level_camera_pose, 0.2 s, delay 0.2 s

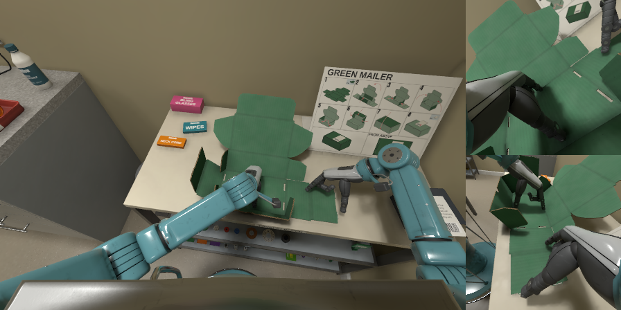R 293 588 252, -18 88 -44, -70 20 69, 72, tips 16 -12 123, 16 106 124, 6 44 74. L 79 609 296, 15 99 -2, -17 1 -98, 68, tips 16 11 123, 15 -100 125, 6 -44 74. Base. Head 0 54. Camera 623, 0 81 58, 100 0 0
R573647313482588456430520569072t500500500i500500500m500500500 L520652324515599498483501402068t500500500i500500500m500500500 B500500500 E500500

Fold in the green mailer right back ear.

R576646319468575442443534575072 L519655323514599498483500401066t499500499i500503499
